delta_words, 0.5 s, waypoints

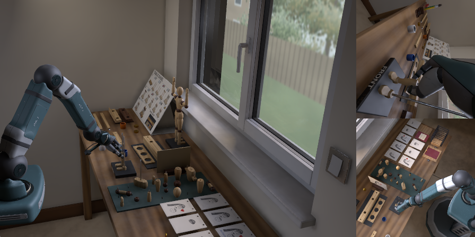R -234 921 1738, 64 76 7, -10 -1 100, 10, tips 15 29 124, 15 63 126, 7 45 62. Base. Camera 1004, 1 39 92, 100 -4 0

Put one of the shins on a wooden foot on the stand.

R left 5 up 15 tipaway 0 open 12t500493500i500511499m500499504
